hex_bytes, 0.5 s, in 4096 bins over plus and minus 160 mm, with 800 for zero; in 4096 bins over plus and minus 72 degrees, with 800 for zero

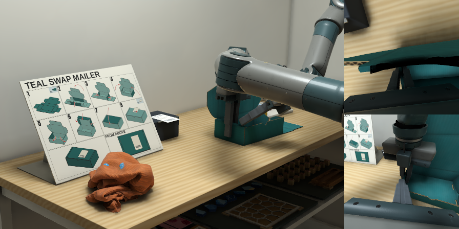R 244 468 1699, -72 60 34, 55 20 81, 0. L 204 523 1737, -6 100 -5, 74 8 67, 11. Base. Camera 554, 0 26 97, 100 -1 0

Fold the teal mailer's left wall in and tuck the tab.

77881F86D800800800FF27FF80F870800800800EF6800800800
